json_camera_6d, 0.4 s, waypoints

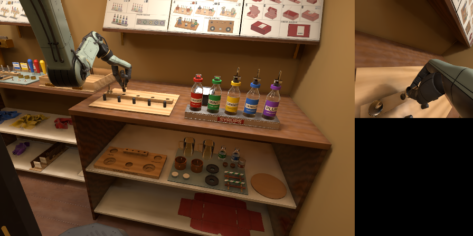R -299 -194 1117, 0 88 48, 85 -25 47, 0, tips 19 46 148, 22 68 150, 8 53 77, -13 50 68. Base. Camera 439, 4 -89 -45
{"arm": {"position": [-0.299, -0.194, 1.117], "rotation": [-0.535, -0.407, 0.741, 0.845, -0.253, 0.471], "gripper": 0.000, "thumb": [0.019, 0.046, 0.148], "index": [0.022, 0.068, 0.150], "middle": [0.008, 0.053, 0.077], "ring": [-0.013, 0.050, 0.068]}, "base": [0.000, 0.000, 0.000]}

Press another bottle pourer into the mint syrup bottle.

{"arm": {"position": [-0.235, -0.230, 1.071], "rotation": [-0.534, -0.404, 0.743, 0.845, -0.252, 0.471], "gripper": 0.000, "thumb": [0.021, 0.060, 0.143], "index": [0.023, 0.056, 0.146], "middle": [0.008, 0.054, 0.075], "ring": [-0.013, 0.052, 0.067]}, "base": [0.000, 0.000, 0.000]}
